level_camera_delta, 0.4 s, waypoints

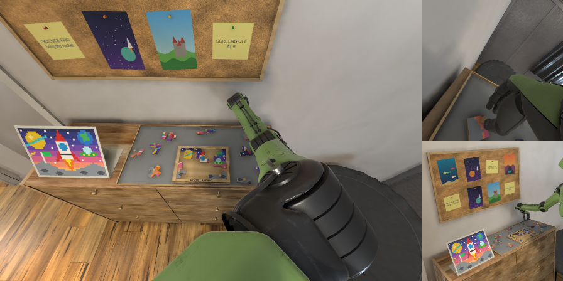R 223 645 573, 1 100 -1, 99 -1 -17, 18, tips 15 30 124, 24 63 125, 7 63 125, -10 40 66. Base. Head -40 52. Camera 709, 0 79 61, 100 0 0

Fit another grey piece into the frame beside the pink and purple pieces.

R500521500501501502499t500501500i500499500m500499500r500500500 B500500500
